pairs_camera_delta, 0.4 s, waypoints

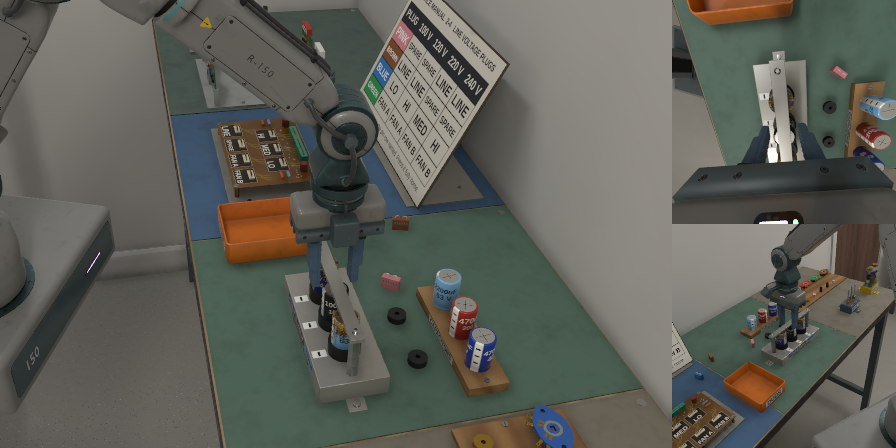R -3 64 992, -5 80 59, 97 -11 23, 40. Base. Camera 1592, 4 -81 -59

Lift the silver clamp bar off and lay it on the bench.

position x=+0 y=+0 z=+1 rotation rx=+0.0 ry=-0.1 rz=-0.1 | base forward=+0 left=+0 turn_left=+0.0
